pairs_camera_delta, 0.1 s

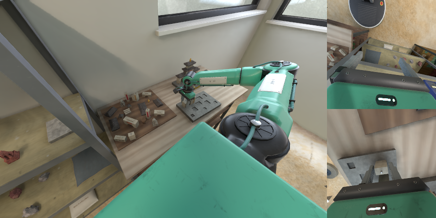R 158 -43 810, 0 67 74, -55 -62 56, 44. L -383 220 149, 0 67 74, -75 49 -44, 110. Base. Head -41 48. Camera 1480, 0 -67 -75

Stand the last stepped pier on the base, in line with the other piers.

R: position x=-1 y=-15 z=-17 | L: position x=+0 y=+0 z=+0 | base forward=+0 left=+0 turn_left=+0.0
